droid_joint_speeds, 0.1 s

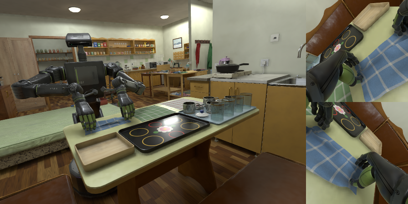R joints 76 32 -87 96 45 -66 60, 561 -85 21, 1 -1 -100, 98 20 1, 51, tips 15 14 125, 21 80 125, 4 81 125, -13 78 121, -28 79 109. L joints 54 27 -54 96 30 -85 49, 566 111 30, 0 0 -100, -100 3 0, 42, tips 14 -18 124, 21 -75 125, 4 -75 125, -12 -76 122, -28 -78 109. Torso joints 291. Base. Camera 1454 -180 328, -85 47 -23, 50 86 -7

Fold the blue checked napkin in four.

[0.02, -0.01, 0.01, -0.04, 0.03, 0.00, -0.03, 0.55, 0.000, 0.000, 0.000, 0.000, 0.000, 0.000, 0.000, 0.000, 0.000, 0.000, -0.028, 0.000, -0.001, -0.035, 0.000, 0.04, 0.00, 0.02, -0.01, 0.04, -0.03, -0.03, 0.56, 0.000, 0.000, 0.000, 0.000, 0.000, 0.000, 0.000, 0.000, 0.000, 0.000, 0.000, 0.000, 0.000, 0.000, 0.000, 0.000, 0.000, 0.000, 0.00]
